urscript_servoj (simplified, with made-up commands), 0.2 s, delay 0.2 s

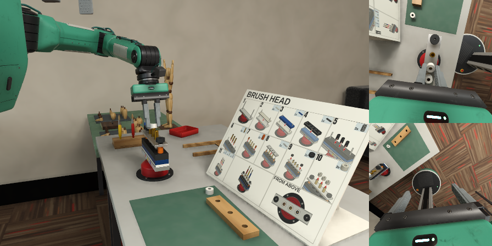R joints 98 38 -59 123 -63 115 -87, 396 -152 454, 0 0 -100, 0 -100 0, 110. L joints 79 74 -92 129 83 -67 -13, 443 288 165, 11 -25 -96, -92 -38 0, 21. Torso joints 687. Base. Camera 574 -592 381, -4 97 -24, 100 4 -1
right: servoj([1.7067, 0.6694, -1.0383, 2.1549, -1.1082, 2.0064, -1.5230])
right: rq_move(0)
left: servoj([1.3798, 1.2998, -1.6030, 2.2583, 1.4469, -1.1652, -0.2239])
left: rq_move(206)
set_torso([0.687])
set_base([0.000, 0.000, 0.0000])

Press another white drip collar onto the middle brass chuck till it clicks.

right: servoj([1.7086, 0.6689, -1.0374, 2.1519, -1.1062, 2.0082, -1.5239])
left: servoj([1.4331, 1.2127, -1.6431, 2.2439, 1.4204, -1.3081, -0.1394])
left: rq_move(255)
set_torso([0.685])
